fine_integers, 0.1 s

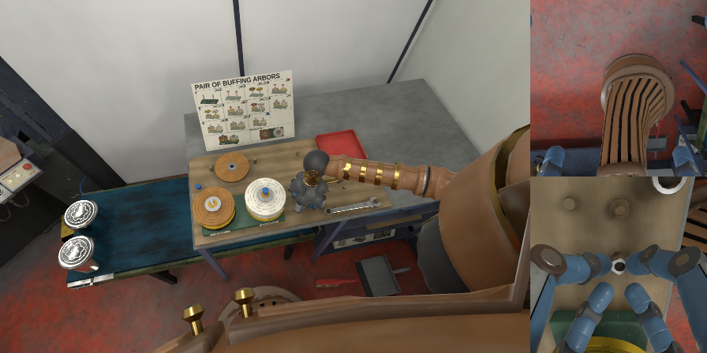R 449 -287 61, 0 0 -100, -64 77 0, 26, tips 0 -23 178, 23 0 179, 0 23 178, -21 0 177. L -32 668 359, 0 0 -100, 82 58 0, 195, tips 0 110 179, 110 0 179, 0 -110 179, -110 0 179. Base. Head -17 60. Camera 98 -18 990, 47 -15 -87, -29 -96 0
44913,-28687,6063,-10668,29520,-19,2610,0,-2279,17801,2318,-30,17856,-32,2291,17794,-2065,14,17686,-3227,66785,35930,-14455,-27871,28,19540,0,10976,17883,10985,0,17878,0,-10982,17879,-10984,0,17878,0,0,0,-2985,10503

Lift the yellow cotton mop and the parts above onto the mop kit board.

44980,-28712,9326,-10683,29538,0,5649,0,-4079,17901,4018,-30,17856,-32,4091,17894,-4065,14,17886,-3224,66774,35937,-14457,-27878,32,19540,0,10979,17881,10987,0,17877,0,-10986,17877,-10986,0,17877,3,-3,-2,-2985,10503
